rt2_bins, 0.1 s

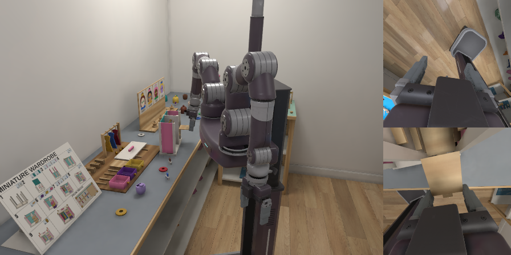R 98 -618 124, 11 -3 -99, -28 -96 0, 73. L 43 374 201, 0 0 -100, 33 -94 1, 94. Base. Camera 388 1180 867, -15 -91 -38, -99 16 -1

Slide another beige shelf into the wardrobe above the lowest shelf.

0 135 126 128 128 128 128 85 128 128 128 128 128 128 0 128 128 128
